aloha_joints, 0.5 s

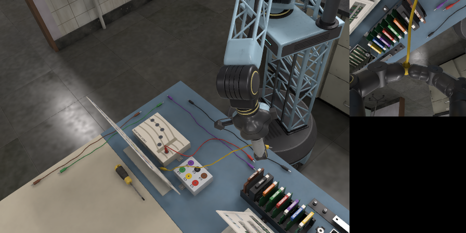R joints -49 40 3 75 14 70 160, 492 640 352, -25 11 -96, -41 -91 0, 4, tips 0 -16 158, 30 94 176, 0 11 161, -30 96 176. Torso joints 582. Base. Camera 817 1086 1157, -12 -63 -77, -93 34 -13
[-0.852, 0.696, 0.052, 1.316, 0.246, 1.215, 2.787, 0.03, 0.000, -0.016, 0.158, 0.030, 0.094, 0.176, 0.000, 0.011, 0.161, -0.030, 0.096, 0.176, 0.582, 0.000, 0.000, 0.000]

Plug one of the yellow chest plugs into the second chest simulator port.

[-1.056, 0.470, -0.008, 1.545, 0.039, 1.114, 2.892, 0.00, 0.000, -0.003, 0.150, 0.030, 0.094, 0.176, 0.000, -0.010, 0.147, -0.030, 0.095, 0.176, 0.582, 0.000, 0.000, 0.000]
